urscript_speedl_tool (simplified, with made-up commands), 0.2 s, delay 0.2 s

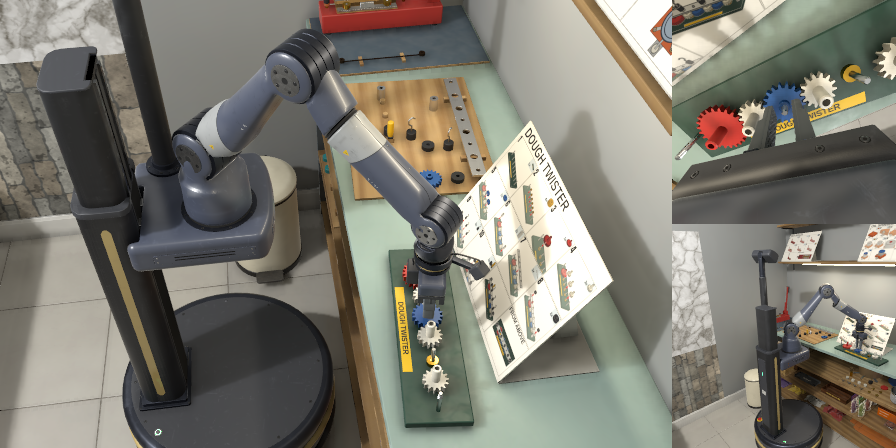R 152 1094 865, 1 100 0, -11 0 -99, 23. Base. Camera 1162, -1 71 70, 100 2 0

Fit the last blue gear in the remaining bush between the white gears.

speedl(in_tool([-0.004, -0.195, -0.036, 0.00, 0.01, -0.05]), a=5)
rq_move(191)
set_base([0.000, 0.000, 0.00])
